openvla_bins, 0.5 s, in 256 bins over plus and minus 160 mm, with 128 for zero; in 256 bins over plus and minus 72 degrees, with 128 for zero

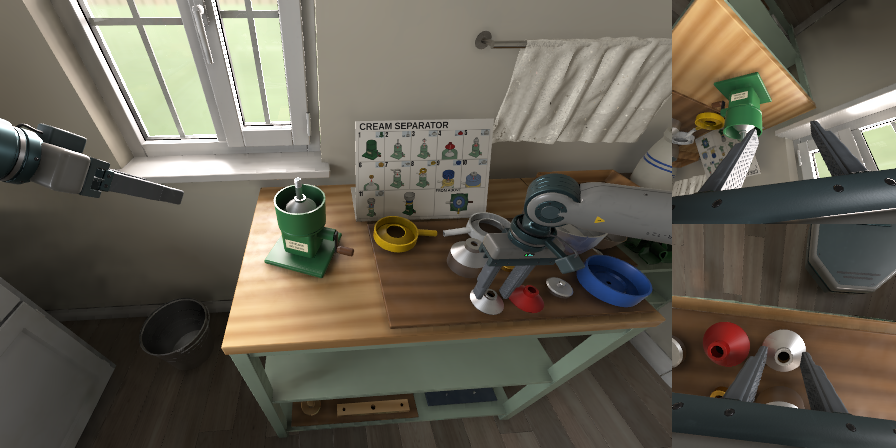R 355 154 626, -1 75 66, -100 2 -3, 51. L -314 -59 478, 29 10 95, -91 -28 31, 80. Base. Camera 580, 0 -75 -67

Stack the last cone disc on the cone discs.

128 128 128 128 128 128 33 128 128 128 128 128 128 159 128 128 128
